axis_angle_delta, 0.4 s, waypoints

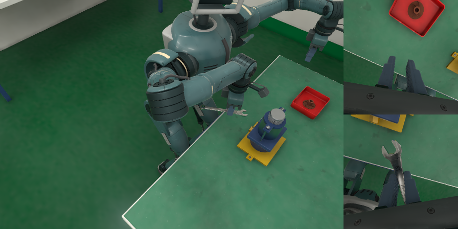R 270 -113 212, 1 1 -100, 51 -86 0, 13. L 358 338 234, 0 0 -100, 28 -96 0, 21. Base. Camera 488 -670 912, -41 45 -79, 74 68 0

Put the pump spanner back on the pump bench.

right position: -0.2 -0.5 -8.3; rotation: -0.01 -0.01 1.00 36.3; gripper: 0.0
left position: 0.0 0.0 0.0
base: 0.0 0.0 0.0
